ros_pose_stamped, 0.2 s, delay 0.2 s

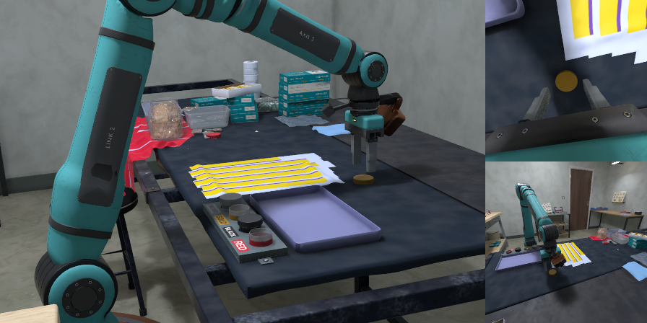R 757 66 47, 0 0 -100, 8 100 0, 63. Camera -7 -1170 464, 33 90 -27, 93 -36 -5
pose: {position: {x: 0.7573, y: 0.0659, z: 0.0471}, orientation: {x: -0.042, y: -0.999, z: 0.001, w: 0.002}}
gripper: {position: 0.0635}

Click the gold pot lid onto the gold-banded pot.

pose: {position: {x: 0.7561, y: 0.0651, z: 0.0367}, orientation: {x: -0.042, y: -0.999, z: 0.001, w: 0.001}}
